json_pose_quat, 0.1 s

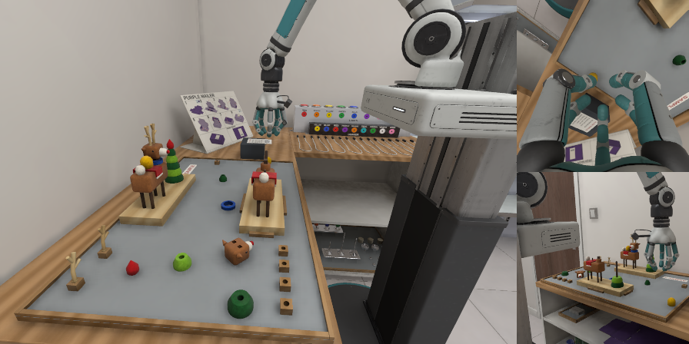R 447 -242 1034, 0 1 -100, 96 -27 0, 42, tips 0 -29 146, 27 -9 146, 17 23 146, -17 23 146, -27 -9 146. Base. Camera 444 677 1249, 4 -92 -39, -100 -6 3
{"arm": {"position": [0.447, -0.242, 1.034], "rotation": [0.002, -0.796, -0.605, -0.002], "gripper": 0.042, "thumb": [0.000, -0.029, 0.146], "index": [0.027, -0.009, 0.146], "middle": [0.017, 0.023, 0.146], "ring": [-0.017, 0.023, 0.146], "little": [-0.027, -0.009, 0.146]}, "base": [0.000, 0.000, 0.000]}

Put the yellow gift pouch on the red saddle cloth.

{"arm": {"position": [0.446, -0.283, 1.005], "rotation": [-0.001, -0.799, -0.601, 0.000]}}
